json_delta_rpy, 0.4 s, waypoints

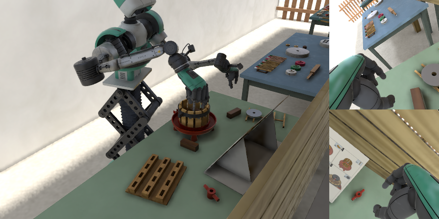R 486 -457 1161, 0 0 -100, 94 -34 0, 23, tips 15 20 124, 15 73 125, 6 43 74, -10 40 66, -22 39 60. L 562 142 964, 12 10 -99, -31 -94 -13, 23, tips 15 -21 124, 15 -73 125, 6 -43 74, -10 -40 66, -22 -39 59. Base. Camera 691 -1368 1695, -29 80 -52, 95 32 -3

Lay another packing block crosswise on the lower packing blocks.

{"right": {"position": {"x": -0.2, "y": -1.3, "z": -0.5}, "rotation": {"roll": 0.1, "pitch": 0.0, "yaw": 0.0}, "thumb": {"thumb_x": 0.4, "thumb_y": -0.1, "thumb_z": 0.1}, "index": {"index_x": -0.1, "index_y": -0.3, "index_z": 0.0}, "middle": {"middle_x": 0.0, "middle_y": 0.1, "middle_z": 0.3}, "ring": {"ring_x": 0.0, "ring_y": -0.1, "ring_z": -0.8}, "little": {"little_x": 0.2, "little_y": -0.1, "little_z": 0.0}}, "left": {"position": {"x": 0.1, "y": -1.2, "z": 0.6}, "rotation": {"roll": 0.1, "pitch": 0.0, "yaw": 0.0}, "grip": 0.24, "thumb": {"thumb_x": 0.1, "thumb_y": 0.2, "thumb_z": 0.0}, "index": {"index_x": -0.1, "index_y": 1.0, "index_z": -0.1}, "middle": {"middle_x": 0.0, "middle_y": 0.0, "middle_z": 0.1}, "ring": {"ring_x": -0.1, "ring_y": 0.1, "ring_z": 0.2}, "little": {"little_x": 0.6, "little_y": 0.1, "little_z": 0.1}}, "base": {"forward": -19.6, "left": -55.1, "turn_left": 0.0}}
